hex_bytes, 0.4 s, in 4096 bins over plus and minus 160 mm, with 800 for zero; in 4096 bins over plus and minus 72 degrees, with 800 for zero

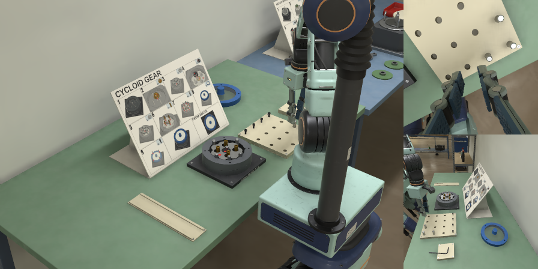R 315 959 1580, -1 100 -1, 81 1 59, 25. Base. Camera 1064, 0 55 84, 100 0 0

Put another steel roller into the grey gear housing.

7FF984A82800800800D1F800800800
